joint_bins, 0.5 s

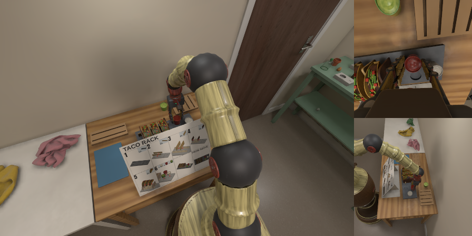R joints -2 32 24 81 -1 48 -1, 645 16 60, -10 -1 -99, 6 -100 1, 50. Torso joints 255. Base. Camera 52 173 888, 57 -15 -80, -26 -97 0

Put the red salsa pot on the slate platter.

129 117 137 142 130 100 126 86 128 128 128 128
